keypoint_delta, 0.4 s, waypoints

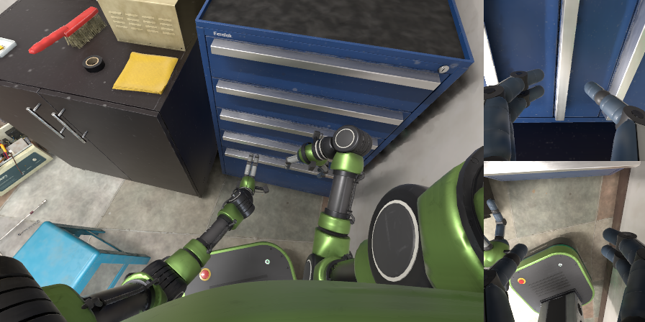R 214 724 347, 1 100 7, 98 0 -19, 94, tips 0 -56 146, 12 55 147, -12 55 147. L 48 852 440, 24 9 97, -2 100 -8, 50, tips 0 34 145, 12 -33 146, -12 -33 146. Base. Camera 979, 0 89 46, 100 0 0

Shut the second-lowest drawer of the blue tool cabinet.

done
